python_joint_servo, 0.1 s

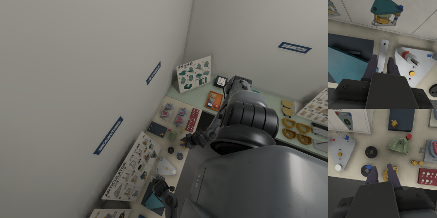R joints -13 67 -80 116 34 -35 46, 135 -279 145, 40 12 -91, 29 -96 0, 27. L joints -16 11 -55 87 33 -57 26, 200 39 53, 21 0 -98, 1 -100 0, 29. Torso joints 744. Base. Camera 188 -58 1019, 21 -43 -88, -90 -43 0
right.servo_j([-0.226, 1.164, -1.401, 2.033, 0.590, -0.604, 0.804])
right.gripper.move(0.027)
left.servo_j([-0.285, 0.190, -0.966, 1.512, 0.577, -0.999, 0.452])
left.gripper.move(0.029)
torso.move(0.744)
base.move(0.000, 0.000, 0.000)

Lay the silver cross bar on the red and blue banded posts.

right.servo_j([-0.226, 1.163, -1.401, 2.033, 0.590, -0.605, 0.804])
left.servo_j([-0.285, 0.184, -0.960, 1.498, 0.568, -0.989, 0.457])
